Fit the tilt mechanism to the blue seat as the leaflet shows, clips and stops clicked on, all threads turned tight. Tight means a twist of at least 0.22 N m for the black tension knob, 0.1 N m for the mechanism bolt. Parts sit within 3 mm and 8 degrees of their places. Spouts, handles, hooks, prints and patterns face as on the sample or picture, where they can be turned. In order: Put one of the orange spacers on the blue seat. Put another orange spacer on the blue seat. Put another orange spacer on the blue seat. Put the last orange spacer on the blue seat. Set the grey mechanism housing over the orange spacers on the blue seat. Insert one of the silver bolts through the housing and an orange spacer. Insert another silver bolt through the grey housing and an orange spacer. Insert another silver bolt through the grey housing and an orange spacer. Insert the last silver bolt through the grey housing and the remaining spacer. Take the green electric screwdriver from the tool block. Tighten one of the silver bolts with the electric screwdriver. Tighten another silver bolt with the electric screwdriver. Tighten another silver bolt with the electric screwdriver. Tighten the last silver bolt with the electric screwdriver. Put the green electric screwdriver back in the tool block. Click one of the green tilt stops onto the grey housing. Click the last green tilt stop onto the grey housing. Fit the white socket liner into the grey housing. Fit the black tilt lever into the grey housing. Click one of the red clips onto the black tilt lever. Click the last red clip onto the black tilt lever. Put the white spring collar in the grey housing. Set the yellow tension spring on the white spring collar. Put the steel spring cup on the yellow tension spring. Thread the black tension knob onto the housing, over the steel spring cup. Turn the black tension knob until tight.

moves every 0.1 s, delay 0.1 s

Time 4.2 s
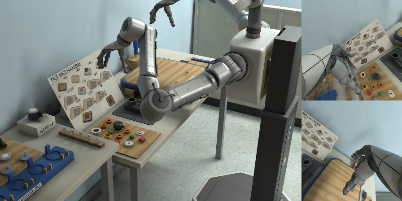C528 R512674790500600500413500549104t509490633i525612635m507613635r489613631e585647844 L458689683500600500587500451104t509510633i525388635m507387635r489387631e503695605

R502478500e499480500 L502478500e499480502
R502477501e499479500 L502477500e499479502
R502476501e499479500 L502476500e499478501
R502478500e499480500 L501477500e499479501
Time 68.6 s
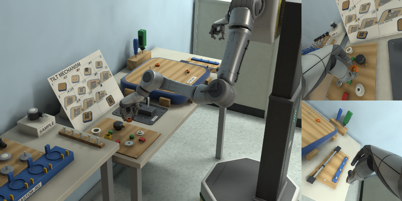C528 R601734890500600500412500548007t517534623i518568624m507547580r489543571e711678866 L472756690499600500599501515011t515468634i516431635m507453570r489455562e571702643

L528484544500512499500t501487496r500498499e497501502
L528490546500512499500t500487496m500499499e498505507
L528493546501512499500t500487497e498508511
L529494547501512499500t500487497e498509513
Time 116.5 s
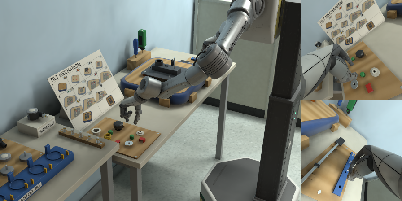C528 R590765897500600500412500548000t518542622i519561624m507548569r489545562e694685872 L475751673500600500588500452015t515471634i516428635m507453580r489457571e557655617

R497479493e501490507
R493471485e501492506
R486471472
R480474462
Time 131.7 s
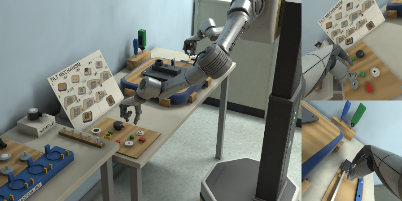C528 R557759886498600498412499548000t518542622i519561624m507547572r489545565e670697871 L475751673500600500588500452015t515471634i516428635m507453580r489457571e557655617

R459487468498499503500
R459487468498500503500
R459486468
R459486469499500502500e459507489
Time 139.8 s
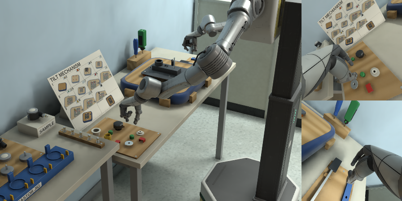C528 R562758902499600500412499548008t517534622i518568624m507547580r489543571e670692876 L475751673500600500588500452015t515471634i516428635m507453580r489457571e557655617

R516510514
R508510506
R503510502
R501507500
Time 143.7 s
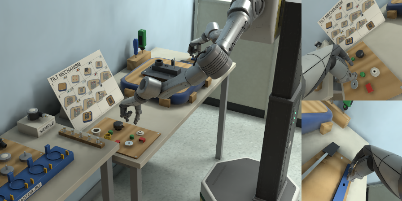C528 R569772908499600500412499548000t518540622i519560623m507547578r489543570e672694874 L475751673500600500588500452015t515471634i516428635m507453580r489457571e557655617

R501495500t500505498m500500497r500500497
R501493500t500505498m500500497r500500497
R501491501
R500489501i501495498m500500497r500501497
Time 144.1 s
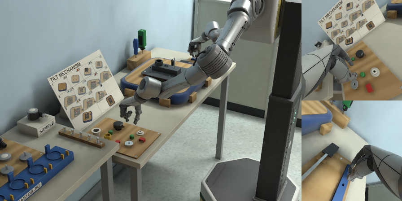C528 R569771908499600500412499548000t518541622i519560624m507547574r489544566e672693875 L475751673500600500588500452015t515471634i516428635m507453580r489457571e557655617

R499489501
R499490501500500499500
R500493500t500505498m500501498r500501499
hold
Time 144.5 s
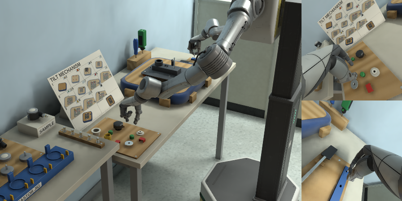C528 R568766909500600500412500548000t518541622i519560624m507547571r489544563e673691876 L475751673500600500588500452015t515471634i516428635m507453580r489457571e557655617

R501499500
hold
hold
R500498496
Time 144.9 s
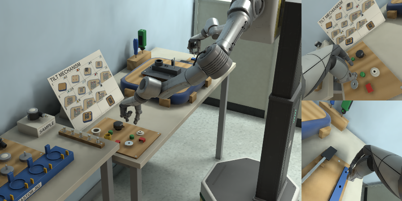C528 R568766909500600500412500548000t518541622i519560624m507548569r489545562e673691877 L475751673500600500588500452015t515471634i516428635m507453580r489457571e557655617

R499497489500500501500
R497494478
R495491469500500502500
R493490459499500503500
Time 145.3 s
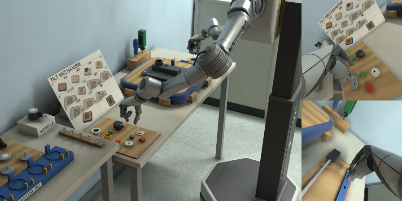C528 R567764902499600500412499548000t518541622i519560624m507548569r489545562e674692875 L475751673500600500588500452015t515471634i516428635m507453580r489457571e557655617

R492488453499500504500
R491488450498500505500
R491487450498500505500e502517480
R491487450499500505500e500517480
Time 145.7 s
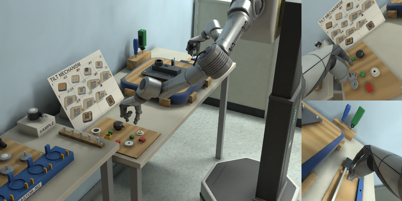C528 R563759882493600498412495548000t518541622i519560624m507548569r489545562e676699867 L475751673500600500588500452015t515471634i516428635m507453580r489457571e557655617

R491487450499500505500
R491488449498500505500
R491488450498500505500
R492488450498499505500
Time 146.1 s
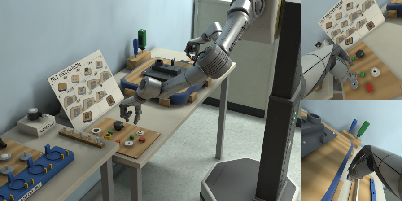C528 R558753861486599497413489548000t518541622i519560624m507548569r489545562e676707857 L475751673500600500588500452015t515471634i516428635m507453580r489457571e557655617

R492487450498499505500t500505499
R491488450498500505500e491516471
R491489451499500505500e490515470
R492491456499500504500e490514472
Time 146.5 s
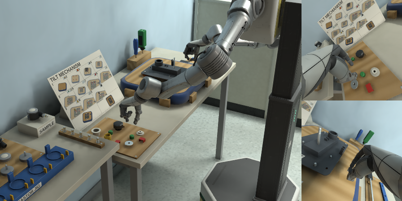C528 R554748839479598495414484549000t518541623i519560624m507548569r489545562e674715844 L475751673500600500588500452015t515471634i516428635m507453580r489457571e557655617

R494495462
R496500474t500505498
R498505486t500505498
R500509494499499501500t500505498
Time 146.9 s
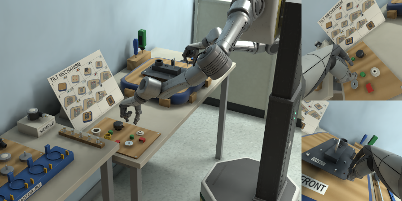C528 R551747824476597494415482549000t518541623i519560624m507548569r489545562e670720833 L474752672500600500588500452015t515471634i516428635m507453580r489457571e557655617

R501509499t500504498
R502505501t500504498
Rt500504498
Rt500505498
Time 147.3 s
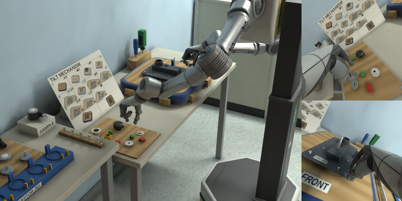C528 R551750824475597493414482548000t518541622i519560624m507548569r489545562e671720832 L475751673500600500588500452015t515471634i516428635m507453580r489457571e557655617

Rt500505498
Rt500505498
Rt499505498
Rt499505499
Rt499505499
Rt499505498
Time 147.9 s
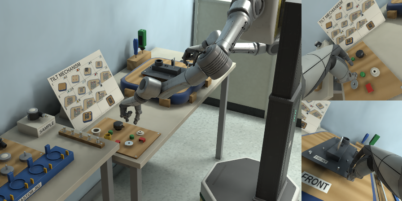C528 R551750824475597493414482548000t518541622i519560624m507548569r489545562e671720832 L475751673500600500588500452015t515471634i516428635m507453580r489457571e557655617

R501500500t499505498
R501501500t499503499i501496498m500500501
R501501500t499502499m500499502r500500501
R501502500t499502499m500499503r500500502
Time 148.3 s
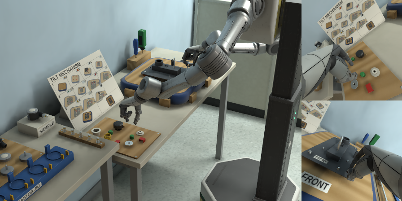C528 R551750824475597493414482548000t518541623i519560624m507548569r489545562e671720832 L475752673500600500588500452015t515471634i516428635m507453580r489457571e557655617

R501502500t499503499i500497498
R501502501t499503498m500500502
R501502501t499503499r500499501
R501502500t499503499
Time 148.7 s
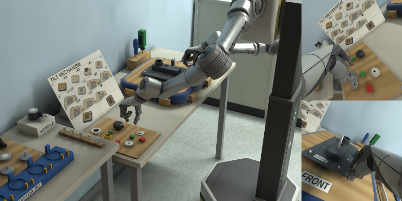C528 R551751824475597493414482548000t518541623i519560624m507547572r489545564e671720831 L475752673500600500588500452015t515471634i516428635m507453580r489457571e557655617

R501502500t499503499
Rt499503499
Rt499503499
Rt499504498
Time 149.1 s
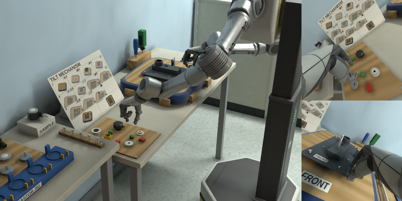C528 R551752824475597493414481548000t518541622i519559623m507547573r489544565e671720831 L475751673500600500588500452015t515471634i516428635m507453580r489457571e557655617

Rt499504498i500497499
Rt500505499i501496499m500500499r500501499
R501500500t500505499m500500498r500501498
R501498500t499505498m500501498
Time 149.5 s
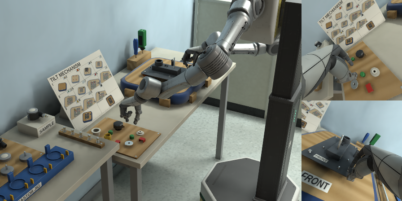C528 R551752824475597493414481548000t518541622i519560623m507547573r489545565e671720831 L475752673500600500588500452015t515471634i516428635m507453580r489457571e557655617

R501496500t499505498m500501498r500501498
R501495500t499504498
Rt499502499i500497498m500499500r499500500
Rt499502499m500499502r500499502
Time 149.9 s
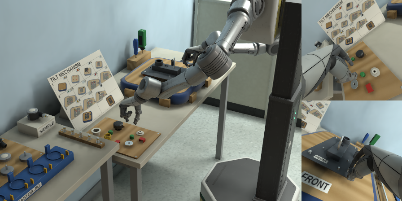C528 R551751824475597493414482548000t518542622i520560624m507548570r489546562e671720831 L474752673500600500588500452015t515471634i516428635m507453580r489457571e557655617

Rt499502499
Rt499503499m500500502r500499502
Rt499503499
Rt499503499
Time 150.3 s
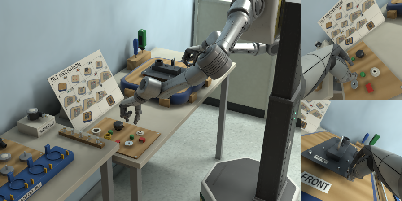C528 R551751824475597493414482548000t518541622i519559623m507547572r489545564e671720831 L475751673500600500588500452015t515471634i516428635m507453580r489457571e557655617

Rt499503499i500498499
Rt499503499
Rt499503499
Rt499503499
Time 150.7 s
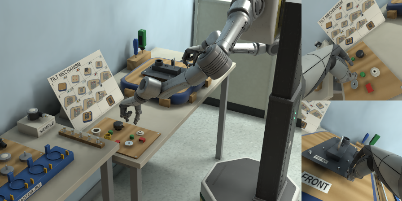C528 R551751824475597493414482548000t518541622i519560623m507547573r489545565e671720831 L475751673500600500588500452015t515471634i516428635m507453580r489457571e557655617

R502499501t499503499
Rt499503499
R502500501t499503499
R501502501t499503499
R501502501t499503499
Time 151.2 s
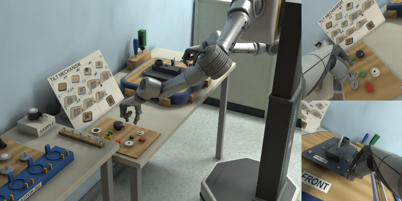C528 R551751824475597493414482548000t518541622i519560624m507547573r489545565e671720831 L475751673500600500588500452015t515471634i516428635m507453580r489457571e557655617

R501502500t499503499
R502502500t499503499
R502502500t499503499
Rt499503499
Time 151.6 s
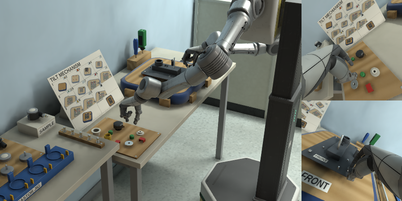C528 R551752824475597493414482548000t518541622i519560624m507547573r489545565e671720831 L475752673500600500588500452015t515471634i516428635m507453580r489457571e557655617

Rt499503499
Rt499503499
Rt499503499
Rt499503499
R501501501t499503499
R501503501t499503499
R501504501t499503499
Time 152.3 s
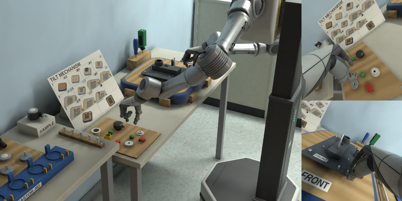C528 R551752824475597493414482548000t518542622i519560624m507547573r489545565e671720831 L475752673500600500588500452015t515471634i516428635m507453580r489457571e557655617

R501503501t499503499
R501502500t499503499
R501501500t499503499
R501501500t499502499i501497499
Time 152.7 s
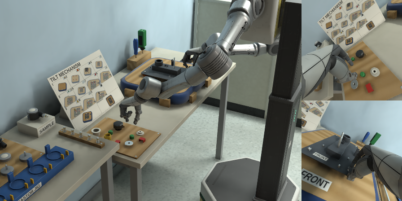C528 R551754824475597493414482548000t518542622i519560624m507547573r489545565e672720831 L475751673500600500588500452015t515471634i516428635m507453580r489457571e557655617

Rt499502499
Rt499502499
Rt499502499i500497499
Rt499503499i500496499
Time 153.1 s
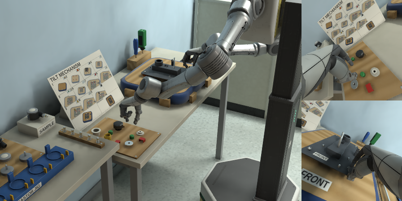C528 R551754824475597493414481548000t518542622i520560624m507547573r489545565e672720831 L475751673500600500588500452015t515471634i516428635m507453580r489457571e557655617

R501499500t499504499
R501497501t499504498i501496498m500500499r500501499
R500497501t499504498i501496498m500500498r500501498
Rt499503499i501497499m500500499r500500499
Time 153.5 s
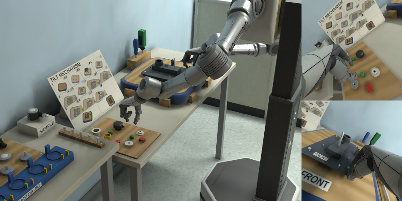C528 R551754824475597493414482548000t518542622i519559624m507547573r489545565e672720831 L475752673500600500588500452015t515471634i516428635m507453580r489457571e557655617

Rt499503499m499500501
R501501500t499503499r500499501
R501502500t499503499r500500501
R502502500t499503499m500500501r500500501
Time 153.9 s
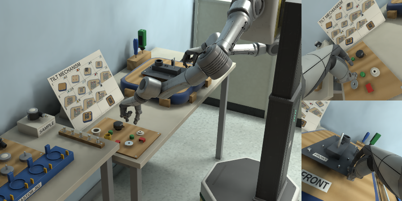C528 R551754824475597493414482548000t518542622i520559624m507547572r489545564e671720831 L475751673500600500588500452015t515471634i516428635m507453580r489457571e557655617

Rt499503499
Rt499503499
Rt499503499
Rt499503499
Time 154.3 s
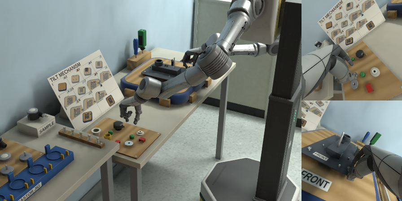C528 R551754824475597493414482548000t518542622i520559624m507547573r489545565e672720830 L475751673500600500588500452015t515471634i516428635m507453580r489457571e557655617

Rt499502499
Rt500501500i500499500
Rt500499500i500501500
hold
Ri500501500
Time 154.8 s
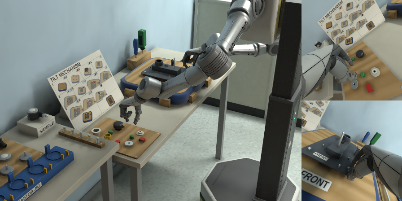C528 R551754824475597493414482548000t518542622i520560624m507547573r489545565e672720830 L475751673500600500588500452015t515471634i516428635m507453580r489457571e557655617

Rt499496500i499504500m500500502r500499503
Rt499493500i499507499r500499505
Ri499507499m500501503r500499505
Rt499496500i499504500m500500502
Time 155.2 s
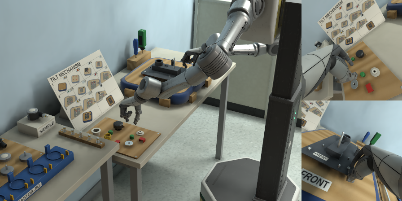C528 R551754824475597493414482548004t517536622i519565624m507547575r489544569e672720830 L475752673500600500588500452015t515471634i516428635m507453580r489457571e557655617

Rm500500502r500500502
Rm500500502
R501496500m500500502e497499504
R501492501m500500502
R500489502m500500502
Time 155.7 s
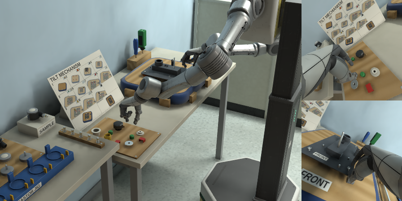C528 R551754824475597493414482548008t517534622i518568624m507547578r489544571e671720831 L475751673500600500588500452015t515471634i516428635m507453580r489457571e557655617

R498488504
R493485510500500499500m500500501
R486482518
R478480527501500498500
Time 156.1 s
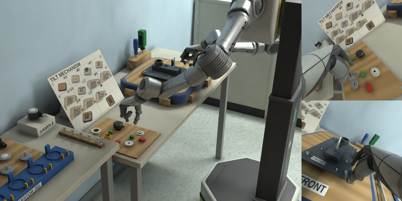C528 R549749826476597493414482548008t517534622i518568624m507547580r489544571e669720834 L475751673500600500588500452015t515471634i516428635m507453580r489457571e557655617

R471478534501500497500
R468477536501500496500e458488532
R468477537501500496500e458485532
R469478538502501496500e459483529
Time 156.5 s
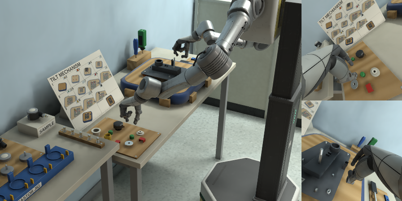C528 R538740839480598494414485548008t517534622i518568624m507547580r489544571e654717845 L474752673500600500588500452015t515471634i516428635m507453580r489457571e557655617

R469478537502501496500
R469477537501500496500
R469477537501500496500
R468478537502500496500
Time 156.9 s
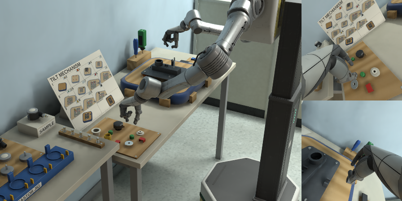C528 R524731855487599496413490548008t517534622i518568624m507547580r489544571e637709857 L474751673500600500588500452015t515471634i516428635m507453580r489457571e557655617

R468478537502500496500
R469478537501500497500
R469478537501500497500e463469516
R469478537502500496500e463467514
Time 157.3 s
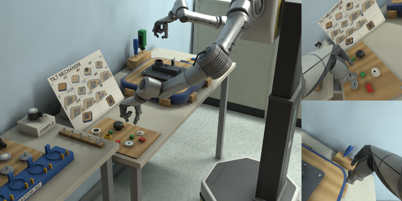C528 R509723871493600498412495548008t517534622i518568624m507547580r489544571e620698864 L474752673500600500588500452015t515471634i516428635m507453580r489457571e558655617

R469478537502500496500e462466510
R470480535e464468506
R473483532501500499500
R479490526502500499500
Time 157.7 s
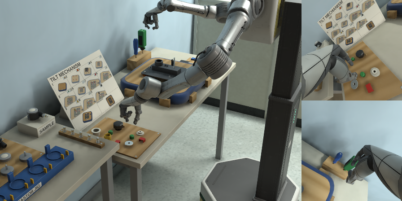C528 R495714886499600499412500548008t517534622i518568624m507547580r489544571e605683869 L474752673500600500588500452015t515471634i516428635m507453580r489457571e558655617

R486497519
R494503510
R499506503
R502506500
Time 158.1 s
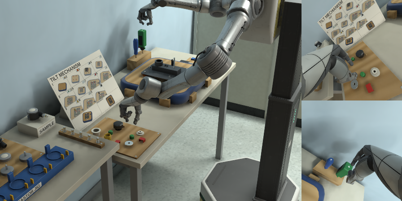C528 R488712895500600500412500547008t517534622i518568624m507547580r489544571e597676869 L474752673500600500588500452015t515471634i516428635m507453580r489457571e558655617

hold
hold
R501499500
hold
Rt499498502i500504503m500500503
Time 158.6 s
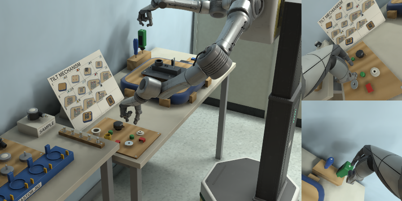C528 R488714895500600500412500548008t517534622i518568624m507547580r489544571e597677868 L474752673500600500588500452015t515471634i516428635m507453580r489457571e558655617

Rt497488509i500516510m499503519
Rt494472512i502530512m498523543
Rt493464508i504536506m499546547
Rt495470501i506522501m501559531
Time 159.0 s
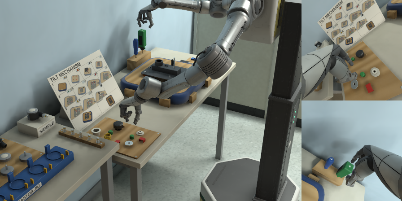C528 R488714895500600501412500548062t511507635i520601637m505570625r489544571e597677868 L474751673500600500588500452015t515471634i516428635m507453580r489457571e558655617

Ri506512498m502539510
Rm501521501
hold
Rt500503500i500499500m500498500
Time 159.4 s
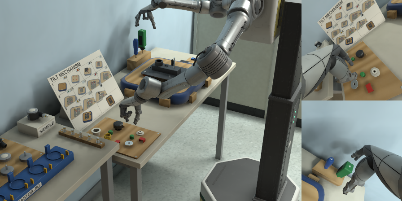C528 R488714895500600501412500548104t509491633i526612635m507611635r489544571e597677868 L474752673500600500588500452015t515471634i516428635m507453580r489457571e558655617

Rt501507501i500496501m500492500
Rt501509501i500493500m500489500
Rt502510500i500491500m500489500
Rt502510500i500490500m500489500
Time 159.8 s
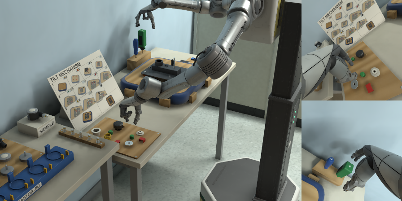C528 R488714895500600501412500548089t510499634i526605636m506602635r489544571e597677868 L474752673500600500588500452015t515471634i516428635m507453580r489457571e558655617

Rt502510500i500490500m500490500
Rt502510500i500490500m500490500
Rt502510500i500490500m500495500
Rt501503500i500495500m500495500
